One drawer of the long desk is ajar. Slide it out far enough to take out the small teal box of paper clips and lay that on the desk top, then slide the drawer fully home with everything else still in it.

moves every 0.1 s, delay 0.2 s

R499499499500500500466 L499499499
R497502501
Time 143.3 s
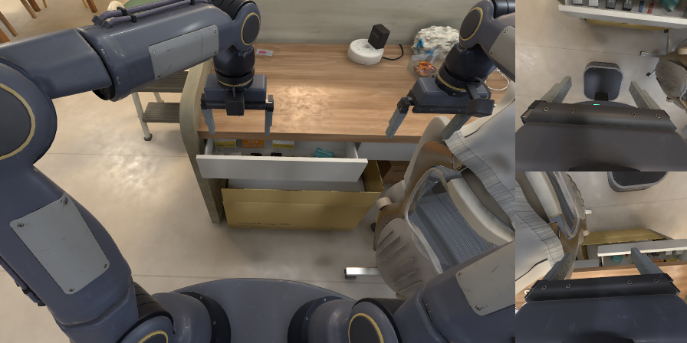C556 R586607347500600500400500503110e578535270 L489607350500600500600500497110e442535288

R494506504
R487513511 L500500499
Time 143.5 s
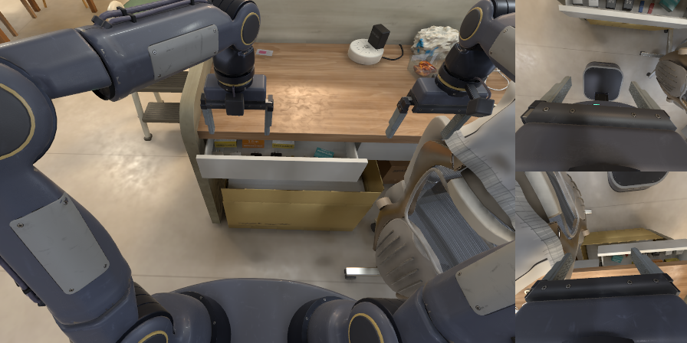C556 R586607347500600500400500503110e578535270 L489606350500600500600500497110e442535288

R480521518
R473530525
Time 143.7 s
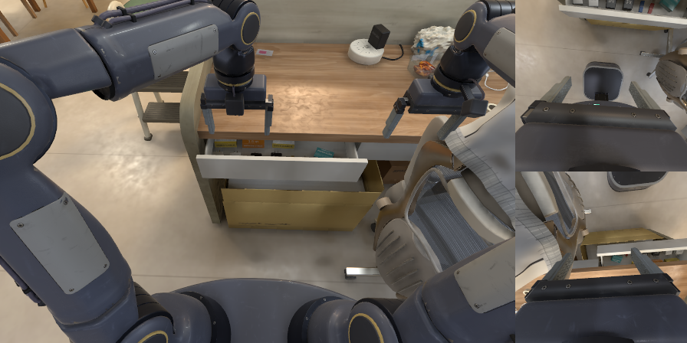C556 R584608348500600500400500503110e578535271 L489607350500600500600500497110e442535288

R468536530
R465539532
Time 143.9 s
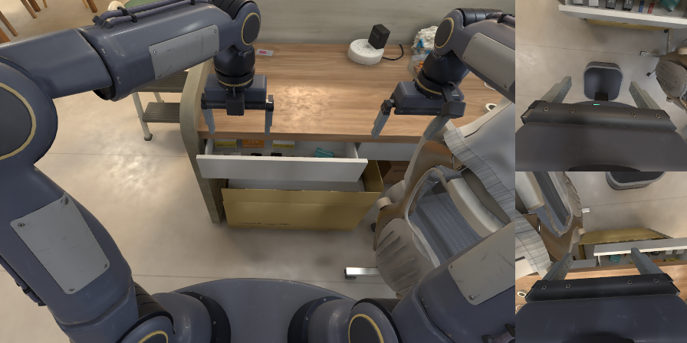C556 R578615354500600500400500503103e576537279 L489607350500600500600500497110e442536288

R464540533
R464540534
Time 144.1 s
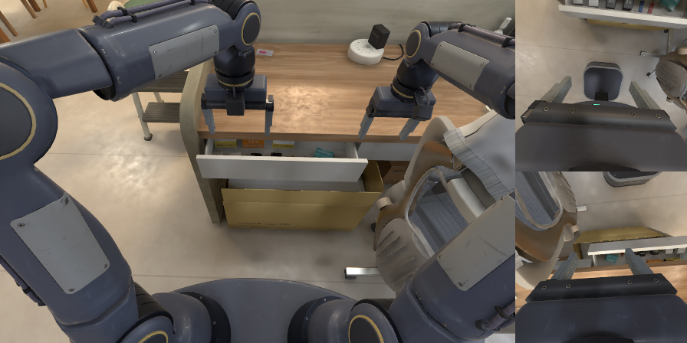C556 R571624361500600499400500503076e574540287 L489607350500600500600500497110e442536288

R465540534
R464541534
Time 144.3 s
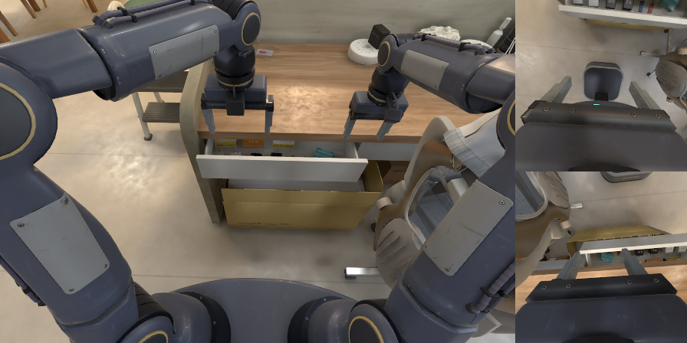C556 R564632368500600499400500503076e571544296 L489607350500600500600500497110e442535288

R464540534
R465539533
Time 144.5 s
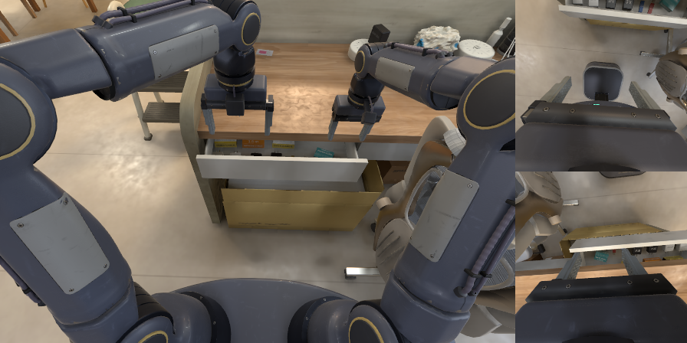C556 R556641375500600499400500503076e566550305 L489607350500600500600500497110e442535288

R464540534
R465542533
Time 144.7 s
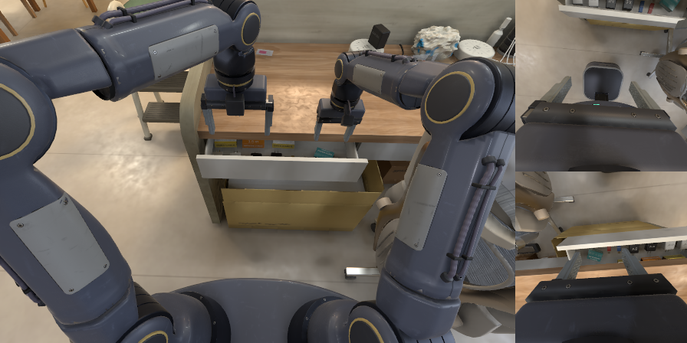C556 R551647381500600499400500503076e564553309 L489607350500600500600500497110e442535287

R467543532
R472545526
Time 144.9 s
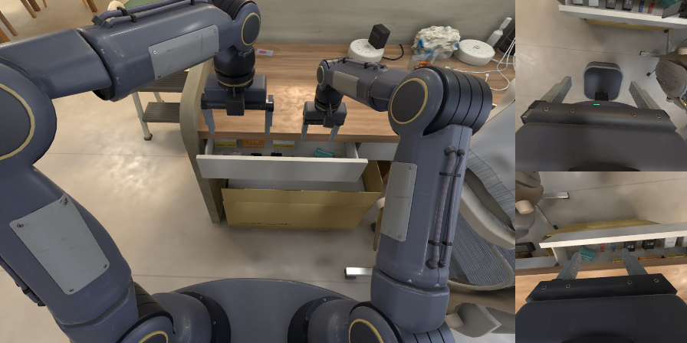C556 R542658389500600499400500503076e557564321 L489607349500600500600500497110e442535287

R480545518
R490543509
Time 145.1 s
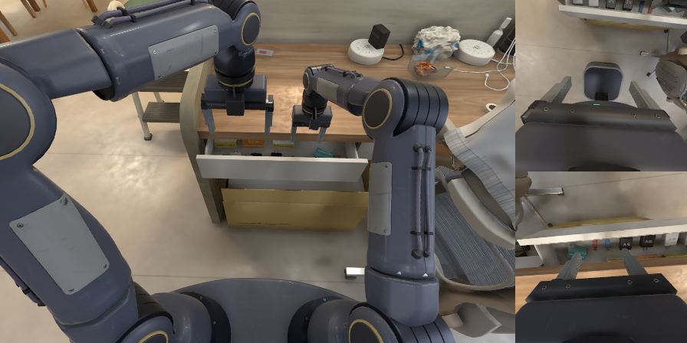C556 R536667395500600499400500503076e552574327 L489607349500600500600500497110e442535287

R497540504
R501535499
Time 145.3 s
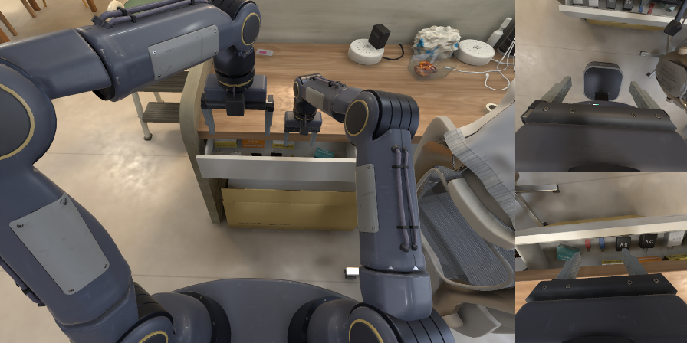C556 R533677397500600499400500503076e550581330 L489607349500600500600500497110e442535287

R501527496
R500517490
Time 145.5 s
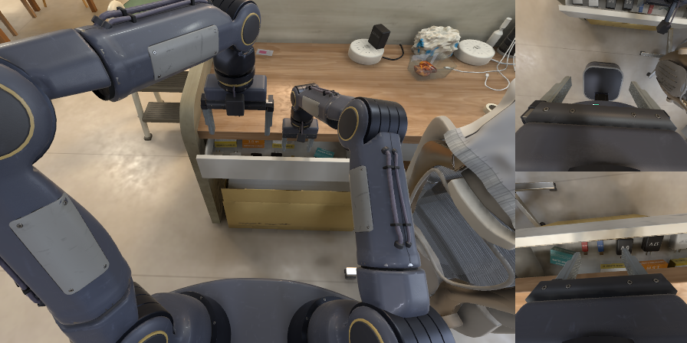C556 R533683398500600500400500503076e549584331 L489607349500600500600500497110e442535287

R499508483
R499500474
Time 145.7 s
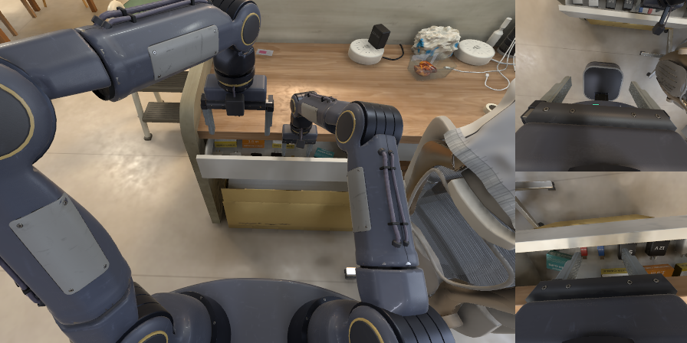C556 R533689396500600500400500503076e549587332 L489607349500600500600500497110e442535287

R499499461
R499499453
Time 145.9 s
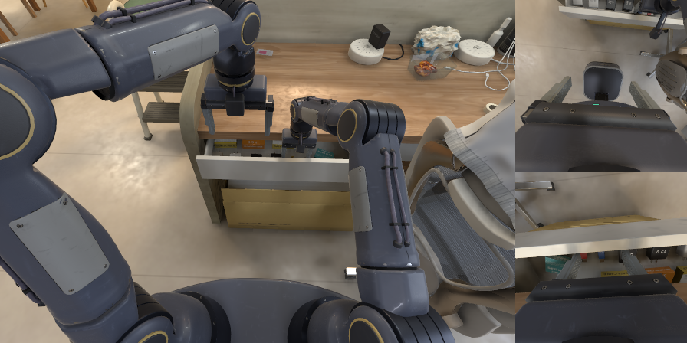C556 R533689392500600501400500503076e550583331 L489607349500600500600500497110e442535287

R499499447
R498499446
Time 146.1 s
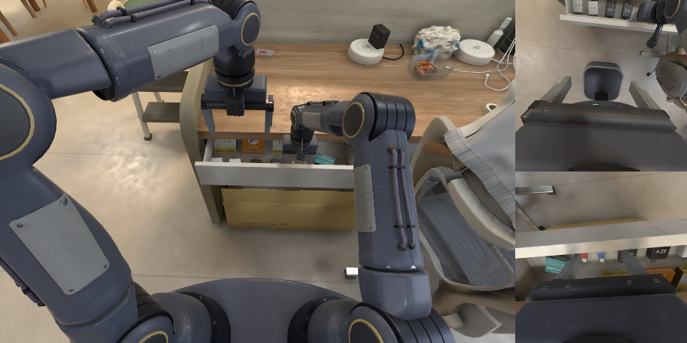C556 R533689383500600501400500503076e550576328 L489607349500600500600500497110e442535287

R498499448
R499499458
